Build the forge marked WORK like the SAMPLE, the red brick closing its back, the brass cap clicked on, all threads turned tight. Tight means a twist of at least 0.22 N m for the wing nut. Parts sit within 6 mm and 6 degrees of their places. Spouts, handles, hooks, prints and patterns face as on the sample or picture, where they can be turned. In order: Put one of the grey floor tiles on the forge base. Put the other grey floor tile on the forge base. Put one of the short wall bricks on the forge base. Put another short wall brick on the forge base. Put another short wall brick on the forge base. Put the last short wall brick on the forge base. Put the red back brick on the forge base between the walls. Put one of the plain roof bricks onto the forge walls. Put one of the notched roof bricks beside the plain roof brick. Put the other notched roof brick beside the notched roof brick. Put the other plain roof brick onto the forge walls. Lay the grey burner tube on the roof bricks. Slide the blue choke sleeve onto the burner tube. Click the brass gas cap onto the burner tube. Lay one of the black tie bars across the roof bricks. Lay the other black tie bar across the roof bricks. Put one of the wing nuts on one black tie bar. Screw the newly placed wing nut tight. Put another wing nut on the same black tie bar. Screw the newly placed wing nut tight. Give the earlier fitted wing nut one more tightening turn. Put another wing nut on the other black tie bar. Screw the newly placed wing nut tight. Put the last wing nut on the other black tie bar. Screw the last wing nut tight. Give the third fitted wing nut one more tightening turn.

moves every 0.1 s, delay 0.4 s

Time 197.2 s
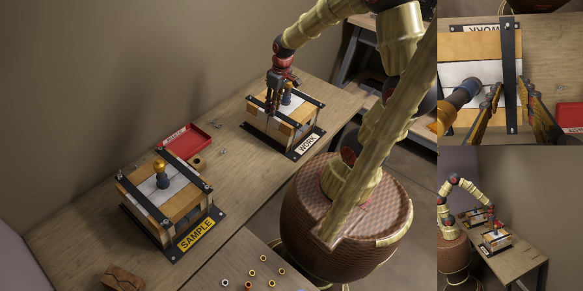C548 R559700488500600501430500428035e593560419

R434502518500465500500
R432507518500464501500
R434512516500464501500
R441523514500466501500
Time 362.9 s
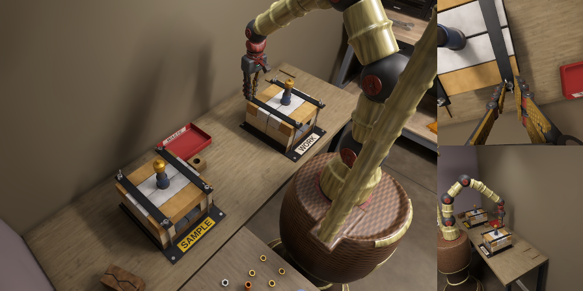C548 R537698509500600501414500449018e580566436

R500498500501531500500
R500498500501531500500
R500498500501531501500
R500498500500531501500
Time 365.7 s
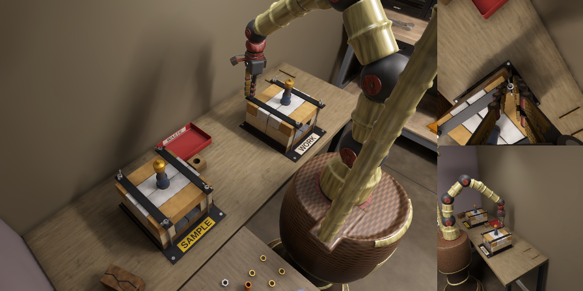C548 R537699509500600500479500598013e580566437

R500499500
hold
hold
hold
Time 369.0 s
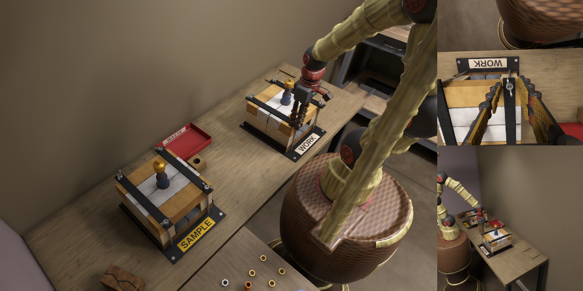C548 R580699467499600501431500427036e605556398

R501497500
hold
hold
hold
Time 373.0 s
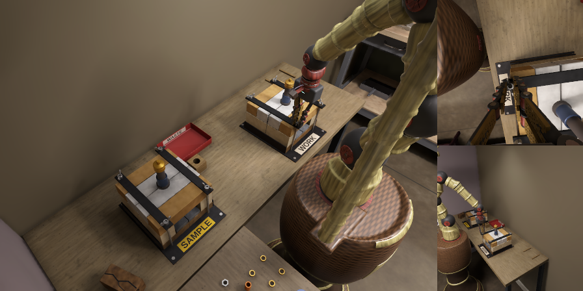C548 R580699467499600501437499578013e605555398

R501499499500498500500
hold
hold
hold
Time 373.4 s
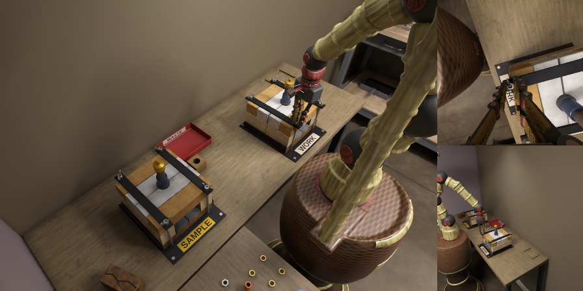C548 R580699467499600501448498586013e605555397

hold
R501499499500499500523
hold
hold
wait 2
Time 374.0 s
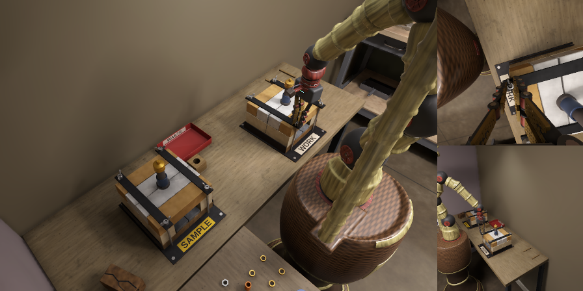C548 R581699467499600501447499585013e605555398

hold
hold
hold
hold
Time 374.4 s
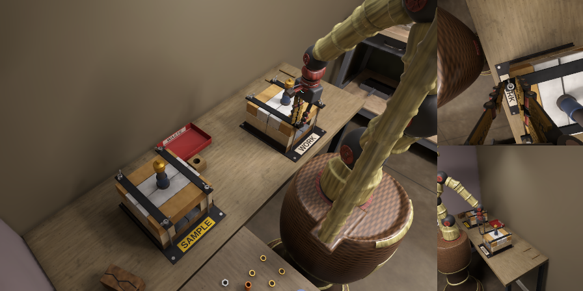C548 R581699467499600501447499585028e605555398

hold
R502486499500497500500
R503473499500492500540
R505464497501482500540
R507462495500472500540
R508460495500466500540
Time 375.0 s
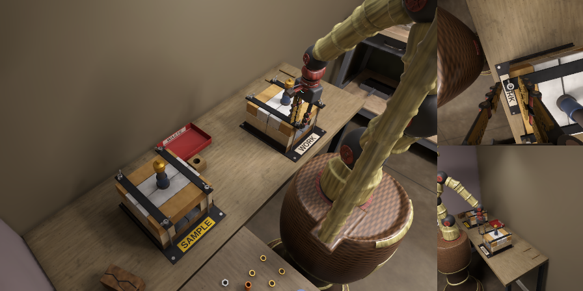C548 R581699467499600501446499584036e605555398

R509459496500464500540
R509461496500465500537
R508464496500468499500
R507469497500472499500
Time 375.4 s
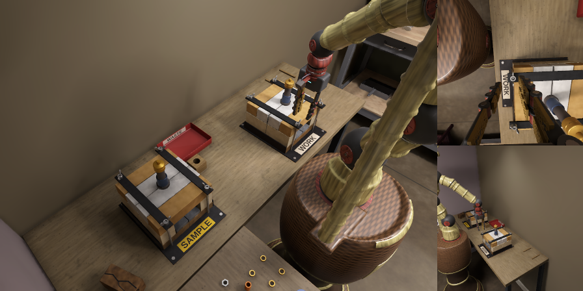C548 R583684466499600501424498565040e609554386

R506473497499476499500
R505479497499481500500
R504484498499486500500
R503490499500492500500
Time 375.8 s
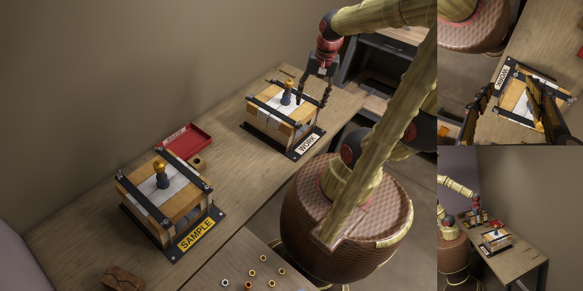C548 R586669464499600502403498522073e612553374

hold
hold
hold
hold
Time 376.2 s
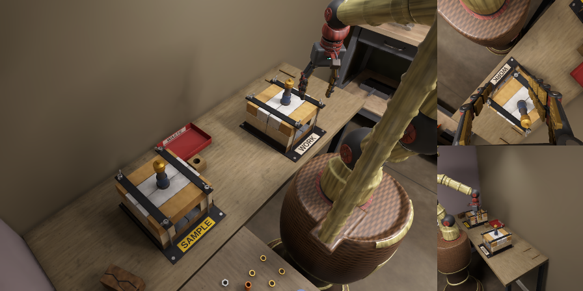C548 R587661463499600501400499497080e613554369

hold
R502499500
hold
hold
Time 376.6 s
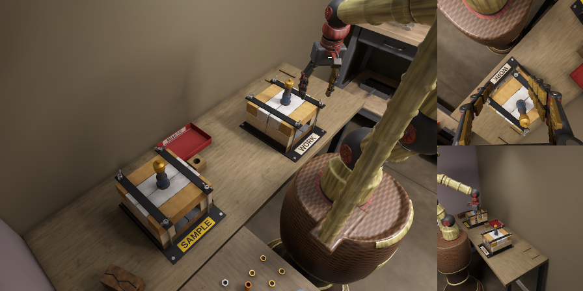C548 R587661463499600501400499496080e613554369

hold
hold
hold
hold
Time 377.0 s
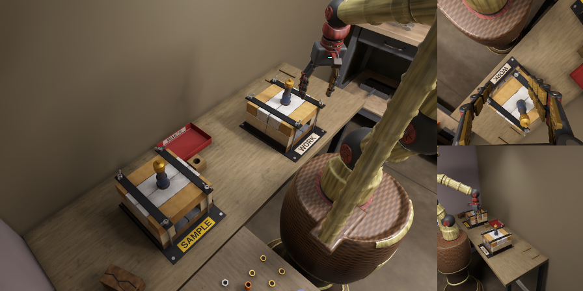C548 R587661463499600501400499496080e613554369

done
